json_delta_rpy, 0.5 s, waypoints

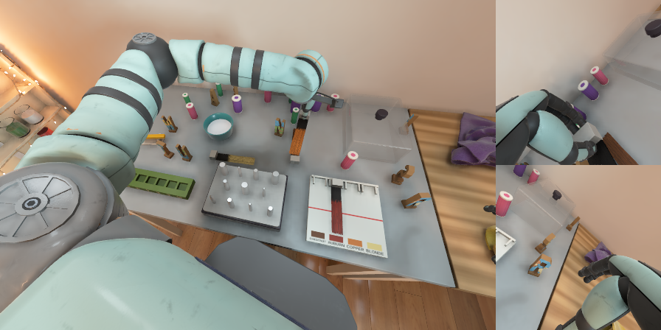R 391 -316 957, 0 0 -100, 100 0 0, 81, tips 13 -10 103, 18 89 104, 3 90 105. L 563 101 942, 2 -5 -100, -99 -15 -1, 17, tips 13 -24 104, 18 -54 105, 3 -54 105. Base. Head 28 52. Camera 127 34 1344, 43 29 -86, 47 -88 -7

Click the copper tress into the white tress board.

{"right": {"position": {"x": 0.0, "y": -0.4, "z": -0.1}, "rotation": {"roll": 0.1, "pitch": 0.0, "yaw": 0.0}}, "left": {"position": {"x": -84.9, "y": -169.4, "z": -3.9}, "rotation": {"roll": -3.2, "pitch": 0.1, "yaw": 4.9}, "grip": 0.03, "thumb": {"thumb_x": 1.0, "thumb_y": -13.1, "thumb_z": -3.8}, "index": {"index_x": -0.4, "index_y": 8.8, "index_z": -2.5}, "middle": {"middle_x": 0.3, "middle_y": 4.2, "middle_z": -1.7}}}
